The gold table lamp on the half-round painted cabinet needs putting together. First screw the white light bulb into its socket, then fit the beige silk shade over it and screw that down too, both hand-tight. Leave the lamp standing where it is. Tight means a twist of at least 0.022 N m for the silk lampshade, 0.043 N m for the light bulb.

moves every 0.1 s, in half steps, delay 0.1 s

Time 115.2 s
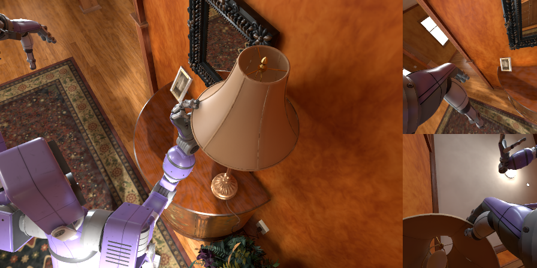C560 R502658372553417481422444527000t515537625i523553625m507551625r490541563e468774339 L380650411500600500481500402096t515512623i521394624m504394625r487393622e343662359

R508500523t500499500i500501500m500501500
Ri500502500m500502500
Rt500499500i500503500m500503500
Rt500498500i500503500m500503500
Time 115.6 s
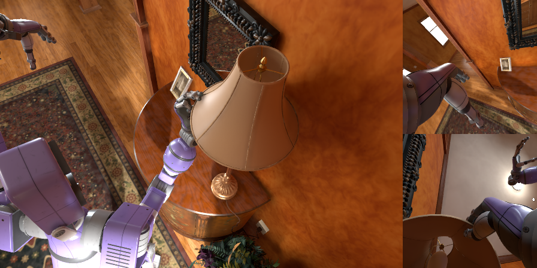C560 R503658377550417474426444536002t515535625i523554626m507552626r490541563e465770344 L380650411500600500481500402096t515512623i521394624m504394625r487393622e343662359

Rt500495500i500506500m500507500r500500501
Rt500494499i500507500m500510500r500499502
Rt500497500m500508500
Rr500499502
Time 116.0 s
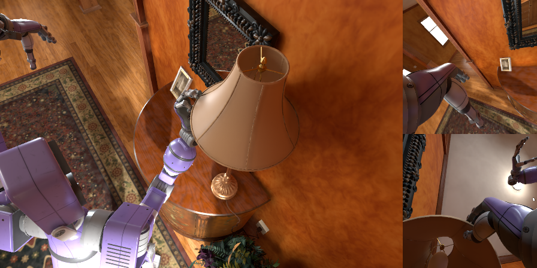C560 R503658377550417475426444536016t515530625i523561626m507561625r490541564e466770344 L380650411500600500481500402096t515512623i521394624m504394625r487393622e343662359

R498500495500496500500t500501500
R488500464500472500500r500500501
R477500427500446500500m499500500
R478500405500430500500
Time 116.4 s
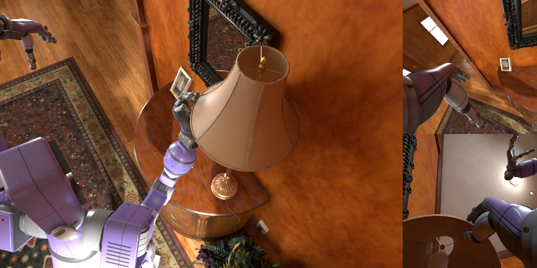C560 R502658373553417482422444526017t515531625i524563626m507563625r490540566e467771342 L380650411500600500481500402096t515512623i521394624m504394625r487393622e343662359

R488500399500426500500
R503500401500426500500
R516500403501428498500
R529500408503430499500
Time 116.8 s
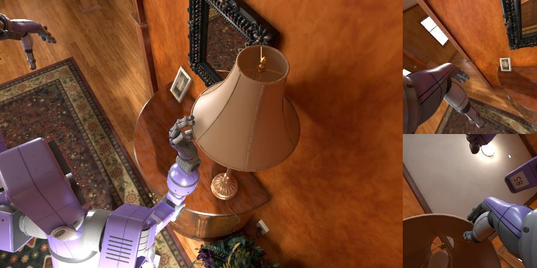C560 R501658353555417512419444483017t515531625i524563626m506563626r490540566e477779328 L380650411500600500481500402096t515512623i521394624m504394625r487393622e343662359

R540500413502428501500
R553500419502428501500
R564500424502430501500
R574502434502430501500
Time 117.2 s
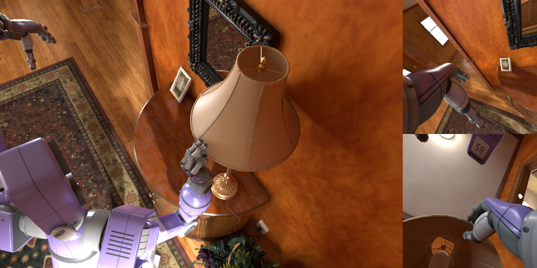C560 R509658336541417538438444445017t515531625i524563626m506563626r490540566e490781313 L380650411500600500481500402096t515512623i521394624m504394625r487393622e343662359

R584502442502428501500
R591500453503428502500
R596500465502430504500
R601500477502430504500
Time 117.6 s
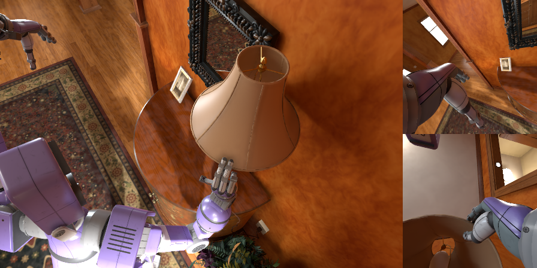C560 R524658326516417554475444421017t515531625i524563626m506563626r490540566e502778298 L380650411500600500481500402096t515512623i521394624m504394625r487393622e343662359

R605502489501430503500
R602502503502430501500
R594502512502434501500t500503500i500497500m500497500
R560500511501460503500t500506500i500494500m500495500
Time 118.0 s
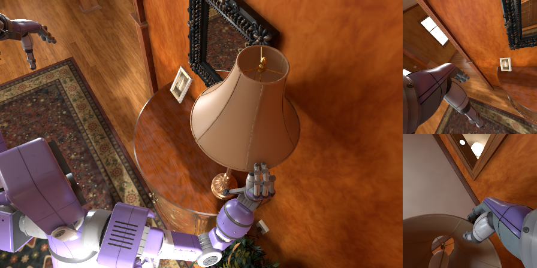C560 R544658325487417555518444419017t515531625i524563626m506563626r490540566e513768286 L380650411500600500481500402096t515512623i521394624m504394625r487393622e343662359

R523500504501486503500m500495500
Rt500505500i500494500m500494500
Rt500501500i500494500m500494500
Ri500494500m500494500
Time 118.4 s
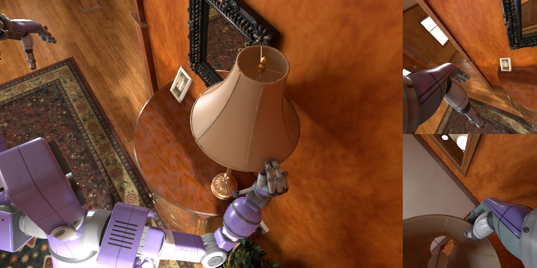C560 R549658326481417552528444422005t515536625i524556626m506556626r490540566e517763284 L380650411500600500481500402096t515512623i521394624m504394625r487393622e343662359

Rt501503499i500498499m500499499
Rt501505499i500499499m500500499r500500499
Rt501507499i500499499m500500499r500500498
Rt500506499
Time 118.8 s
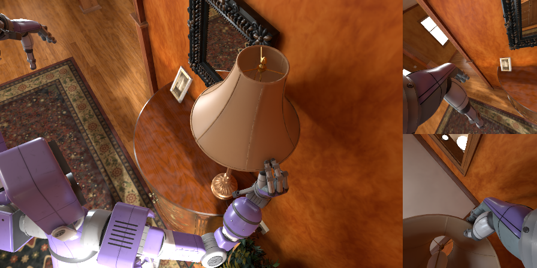C560 R549658326481417552528444422001t515536625i524552625m506553625r490540565e517763285 L380650411500600500481500402096t515512623i521394624m504394625r487393622e343662359

Rr500501498
R495500497500506500500
R462500490500530500500
R426500485500556500500
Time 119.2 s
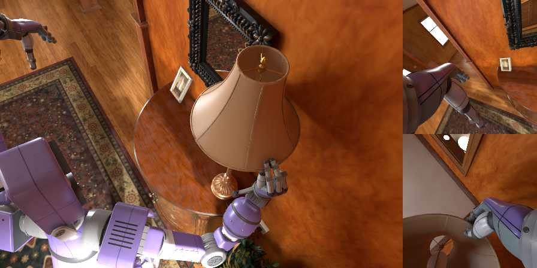C560 R548658325483417553525444421001t515537625i524552625m506553625r490541563e517763285 L380650411500600500481500402096t515512623i521394624m504394625r487393622e343662359

R405500490500570500500t501504499
R401500501500572500500
R402500515498572499500
R406500527499572497500t500503499
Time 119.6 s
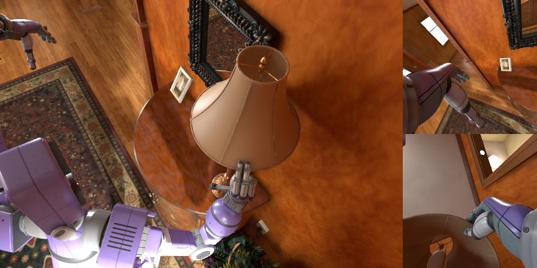C560 R530658324511417555485444419000t515537625i524552625m506554625r490541563e507774291 L380650411500600500481500402096t515512623i521394624m504394625r487393622e343662359

R415500541499570497500
R419500550501570498500
R425500563500572500500i499499500
R434500571498570499500
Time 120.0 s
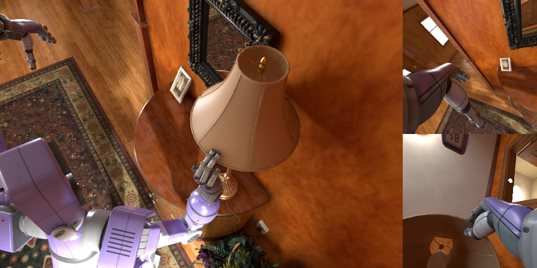C560 R513658332537417542446444437001t515537625i524552625m506554625r490541563e495781306 L380650411500600500481500402096t515512623i521394624m504394625r487393622e343662359

R443500580498572499500
R455500587498570499500
R466500593498570499500
R475500596497570498500
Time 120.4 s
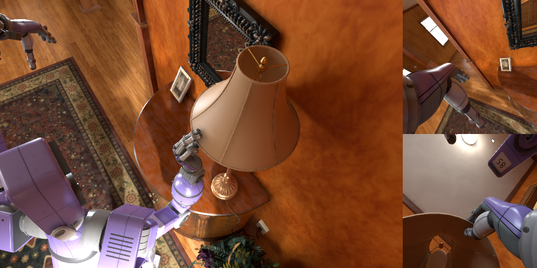C560 R502658348554418517422443473001t515538625i523552626m506554625r490541563e482781322 L380650411500600500481500402096t515512623i521394624m504394625r487393622e343662359

R488500585497558498500
R496500571497548498500
R504500562498542499500e481480533
R508500560498542499500e481478533
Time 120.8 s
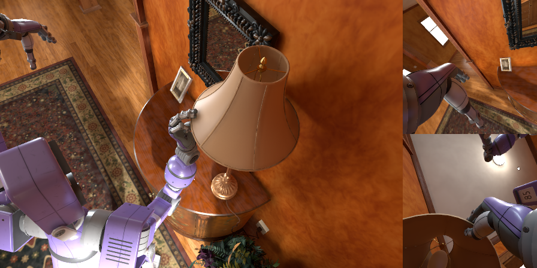C560 R500658363556417495418444506001t515537625i523552626m506554625r490541563e472777333 L380650411500600500481500402096t515512623i521394624m504394625r487393622e343662359

R512500560498542499500e480476535
R514500552498538499500
R510500535500524500500t502503499r500499501
R506500513500508500500
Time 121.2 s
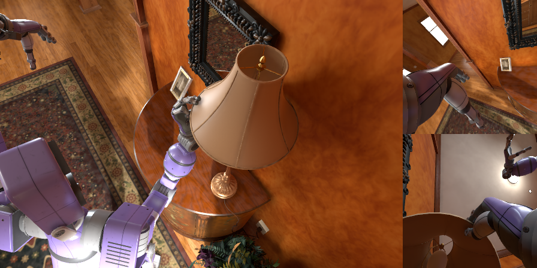C560 R502658374552417479423444530001t514538625i523553626m506554625r490541563e468772340 L380650411500600500481500402096t515512623i521394624m504394625r487393622e343662359

hold
hold
hold
hold
hold
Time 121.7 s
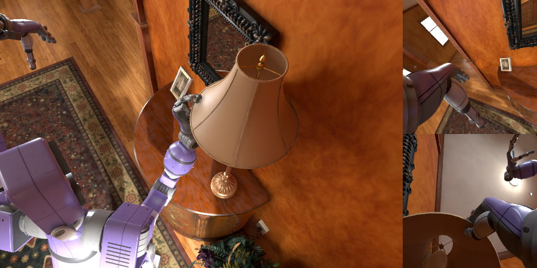C560 R502658375551417479423444531000t515538624i523553626m506554625r490540564e468772341 L380650411500600500481500402096t515512623i521394624m504394625r487393622e343662359

hold
Rt500501500i500499500m500499500
Rt500499500i500501500m500501500
hold
Rt500498500i500502500m500502500
Rt500497500i500502500m500502500
Rt500496500i500503500m500503500
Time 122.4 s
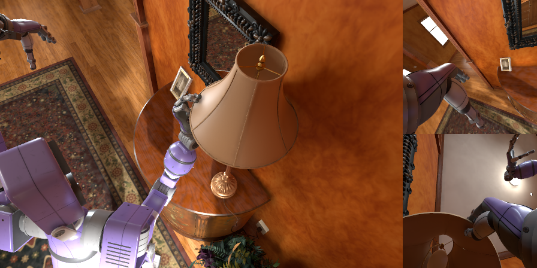C560 R502658375552417479423444531003t514537624i523554626m506556625r490540564e468772341 L380650411500600500481500402096t515512623i521394624m504394625r487393622e343662359

Rt500491500i500510500m500508500r500500501
Rt501493500i500510500m500508500
Rr500500502
Rm500503500
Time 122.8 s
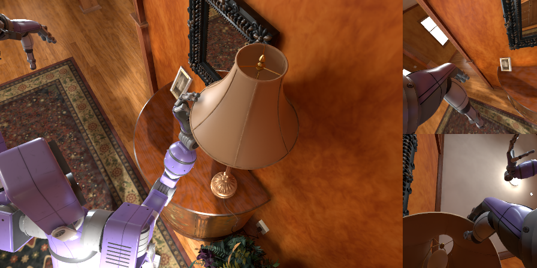C560 R502658375552417479423444531018t515529624i523563626m506563625r490540565e468772341 L380650411500600500481500402096t515512623i521394624m504394625r487393622e343662359

hold
Rt500501500i500499499m501500500
R495508502t500498500i500502499m500502500
R489518503t499500500i500500499m499500500
R478530506t500494500i500506500m500505500e479520484
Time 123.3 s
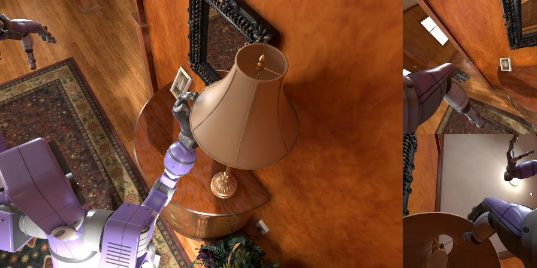C560 R502659375552417479423444531022t515528624i523565625m507566625r490540566e467772341 L380650411500600500481500402096t515512623i521394624m504394625r487393622e343662359

R467542506500498500500t500497500i500503501m500503500e482528471
R451548497500490500500t500494500i500506501m500506500e485538457
R435544484500482500500t500496500i500505500m500505500e489542446
R424540475500478500500t500495500i500505500m500505500e487542442
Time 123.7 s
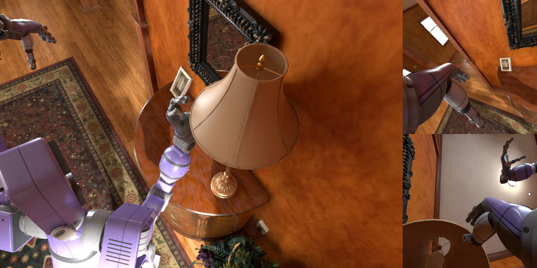C560 R495667375552417481422444529031t515524624i524570626m506570625r490540566e463778335 L380650411500600500481500402096t515512623i521394624m504394625r487393622e343662359

R418538470500474500500t500496500i500504500m500505500e485540441
R429534471500476500500t500496500i500503500e480532450
R446526478501482498500t500491500i500508500m500508500e485522462
R467514486501488498500t500490500i500510500m500509500e493510475
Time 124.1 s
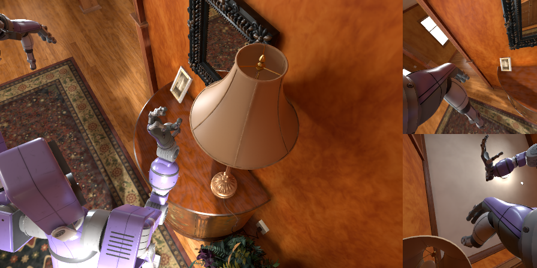C560 R479675370555417491419444515043t515518624i524576626m506577625r490540566e460786323 L380650411500600500481500402096t515512623i521394624m504394625r487393622e343662359

R487506495e500504488
Re501500498
Ri500501500
hold
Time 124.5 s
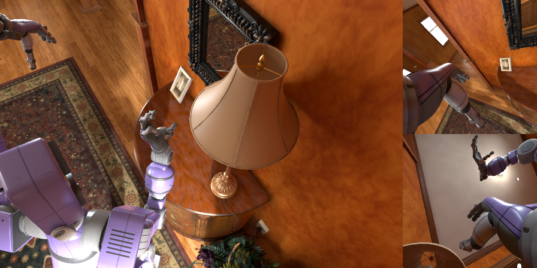C560 R475677368555417493418444511061t515509624i524586626m506585625r490540566e459787320 L380650411500600500481500402096t515512623i521394624m504394625r487393622e343662359

hold
hold
hold
hold
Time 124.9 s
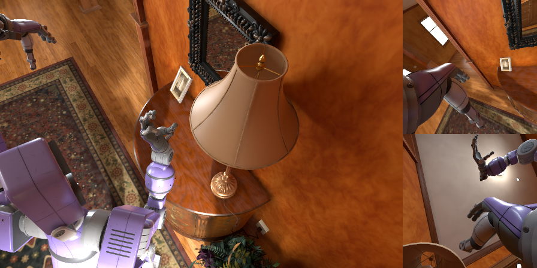C560 R475677368555417493418444511062t515508624i524586626m506585625r490540566e459787320 L380650411500600500481500402096t515512623i521394624m504394625r487393622e343662359

hold
hold
hold
hold
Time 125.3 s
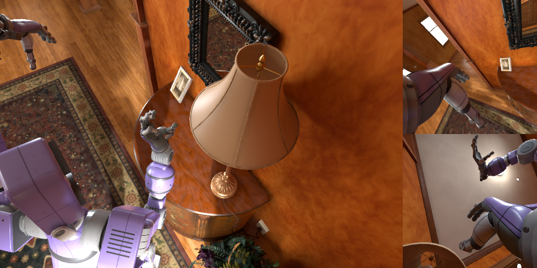C560 R475677368555417493418444511062t515508624i524586626m506585625r490540566e459787320 L380650411500600500481500402096t515512623i521394624m504394625r487393622e343662359

done
